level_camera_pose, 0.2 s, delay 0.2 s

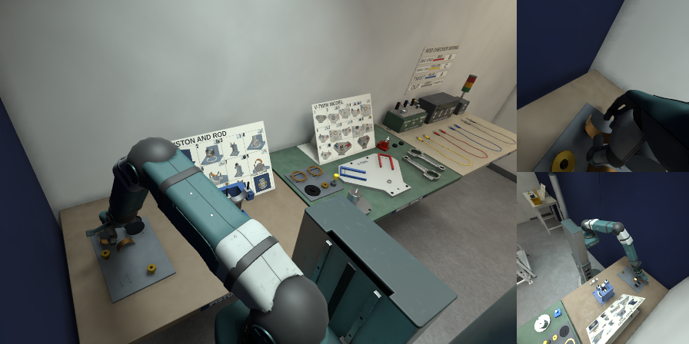R -419 828 652, -13 99 -9, -58 0 82, 19, tips 17 23 106, 17 70 107, 6 44 74. Base. Camera 856, 6 61 79, 99 -10 0
R395707413487599491442500582019t500500500i500500500m500500500 B500500500

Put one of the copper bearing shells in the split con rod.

R395713412486599490442500582019
